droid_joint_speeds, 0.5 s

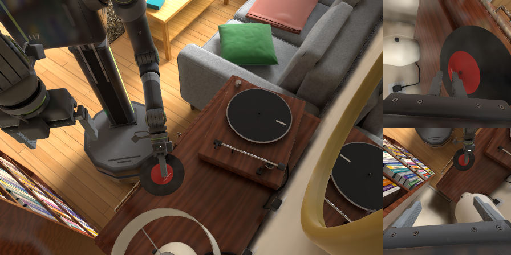R joints 112 -12 14 -155 115 -142, 604 115 533, 0 0 -100, 0 100 0, 110. L joints -9 3 98 5 -34 87, 510 268 29, 82 1 -57, -57 1 -82, 20. Torso joints 780. Camera 888 339 998, -50 5 -87, 15 99 -2

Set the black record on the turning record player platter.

[0.02, 0.00, -0.04, 0.00, -0.02, -0.01, 0.00, -0.48, -0.23, 0.14, -0.36, 0.81, 0.12, 0.82, 0.000]
